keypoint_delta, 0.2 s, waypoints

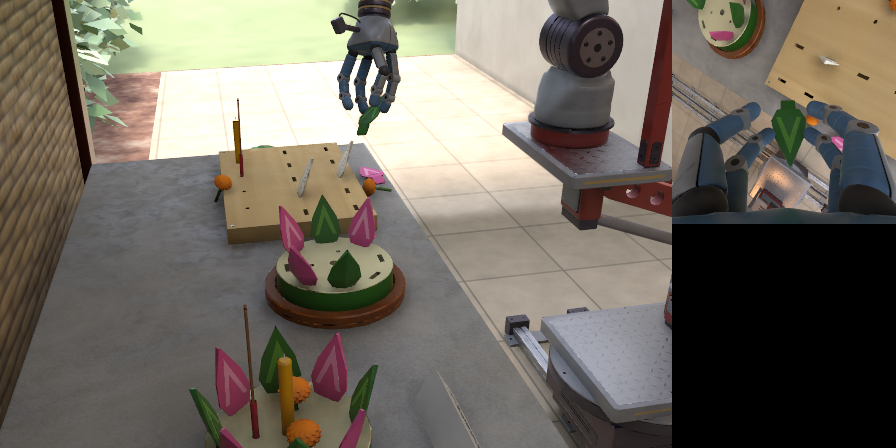R 52 363 1284, -8 91 -41, -63 27 72, 50, tips 18 -33 147, 18 33 147, -18 32 150, -18 -19 151. Base. Camera 1379, -1 43 90, 100 2 0

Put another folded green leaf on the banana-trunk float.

R490486423511511520530508524t500501500i500500500m500490499r500511497 B500500500
